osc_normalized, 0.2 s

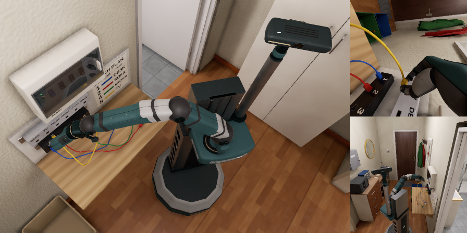R -80 -742 248, -58 -38 -72, 56 -83 -1, 4, tips 16 32 124, 16 57 126, 6 45 63. Base. Camera 489 -474 1373, -44 22 -87, 27 96 11

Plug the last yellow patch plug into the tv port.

[-0.054, -0.060, 0.000, -0.004, 0.004, -0.016, 1.00, 0.001, 0.021, -0.013, 0.008, -0.025, -0.019, 0.000, 0.000, 0.000, 0.000, 0.000, 0.000]
